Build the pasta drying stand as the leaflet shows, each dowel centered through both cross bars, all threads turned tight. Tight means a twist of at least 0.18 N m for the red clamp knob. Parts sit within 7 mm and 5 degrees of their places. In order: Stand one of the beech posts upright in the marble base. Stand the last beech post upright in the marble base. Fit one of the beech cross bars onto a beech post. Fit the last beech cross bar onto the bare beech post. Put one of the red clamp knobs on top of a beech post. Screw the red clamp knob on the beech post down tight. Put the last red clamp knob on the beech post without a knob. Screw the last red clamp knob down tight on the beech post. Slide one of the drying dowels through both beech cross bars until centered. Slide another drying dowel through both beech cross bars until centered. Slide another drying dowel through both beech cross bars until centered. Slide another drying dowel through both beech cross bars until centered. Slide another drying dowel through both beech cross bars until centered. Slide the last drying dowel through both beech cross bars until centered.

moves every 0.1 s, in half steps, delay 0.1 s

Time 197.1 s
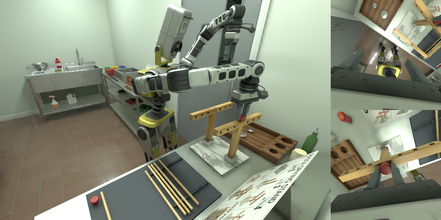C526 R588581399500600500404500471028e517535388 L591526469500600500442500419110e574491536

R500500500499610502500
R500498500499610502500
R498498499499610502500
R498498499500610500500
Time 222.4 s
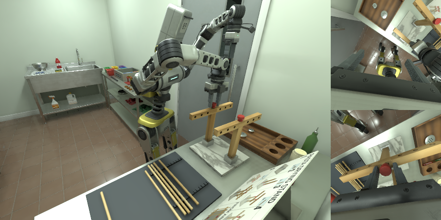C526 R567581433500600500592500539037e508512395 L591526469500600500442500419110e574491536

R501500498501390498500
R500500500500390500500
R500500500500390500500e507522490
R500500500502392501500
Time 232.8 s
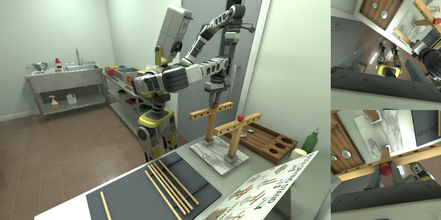C526 R567581433500600500406500466028e513533386 L591526469500600500442500419110e574491536

R500500500499610502500
R500500500499610502500
R500500500500610500500
R500500500500610500500
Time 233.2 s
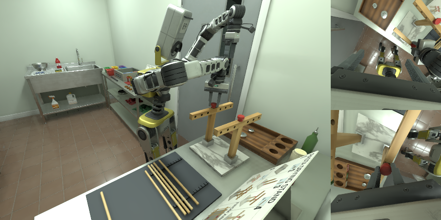C526 R567581433500600500407500538028e512529387 L591526469500600500442500419110e574491536

R500500500500610500500e493470510
R500500500500610500500
R499500502500610500500
R499500502500610500500
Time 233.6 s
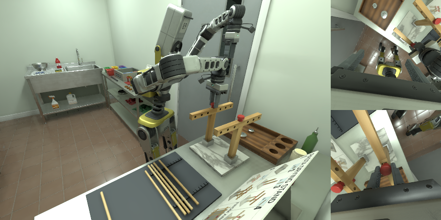C526 R567581433501600500476500597028e510523389 L591526469500600500442500419110e574491536

R500500500500610500500
R500500500500610500500
R500500500500610500500e494470517
R500500500500610500500
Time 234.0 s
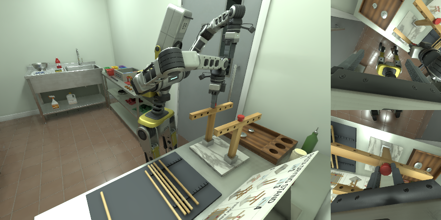C526 R567581433501600500547500588028e509519391 L591526469500600500442500419110e574491536

R500500500500610500500
R500500500500610500500
R500500500500610500500
R500500500500610500500e494468527
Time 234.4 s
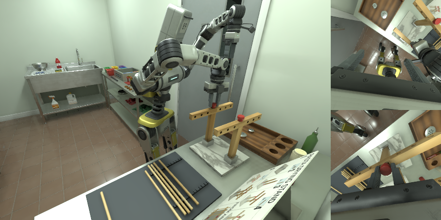C526 R567581433500600500599500514028e508512395 L591526469500600500442500419110e574491536

R500500500500610500500
R500498500500586500500
R500498500500542500500
hold
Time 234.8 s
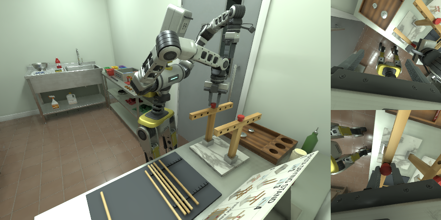C526 R567581433500600500585500447028e506506400 L591526469500600500442500419110e574491536

hold
R500498500500498500510
R500498500500498500509
hold
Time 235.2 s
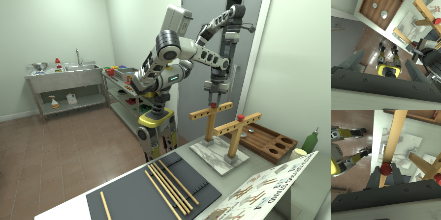C526 R567581433500600500584500446038e506506400 L591526469500600500442500419110e574491536

hold
R500502500500494500500
R500502500500456500500
R500500500500416500500
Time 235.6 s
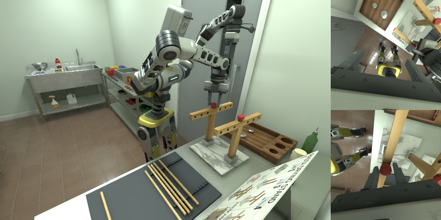C526 R567581433500600500585500448037e506506400 L591526469500600500442500419110e574491536

R500500500500398500500
R500500500500396500500
R500500500500396500500
R500500500500396500500
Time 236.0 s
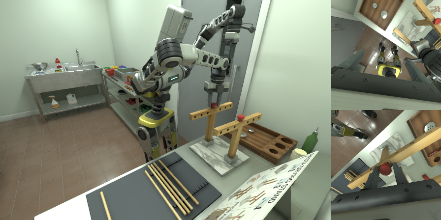C526 R567581433500600500597500525037e507512395 L591526469500600500442500419110e574491536

R500500500500396500500e506522487
R500500500500394500500
R500500500500394500500
R500502500500396500500
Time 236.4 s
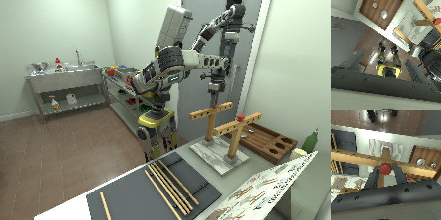C526 R567581433500600500549500587037e509518392 L591526469500600500442500419110e574491536

R500502500500396500500
R500500500500396500500e505520492
R500500500502396501500
R500500500502394501500
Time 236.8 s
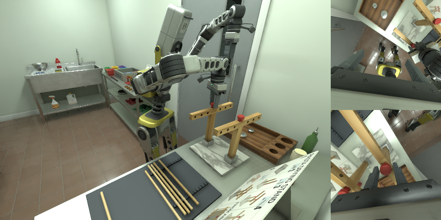C526 R567581433500600500472500596037e510523389 L591526469500600500442500419110e574491536

R500500500500394500500
R500500500500396500500e506516494
R500500500500396500500
R500500500500394500500
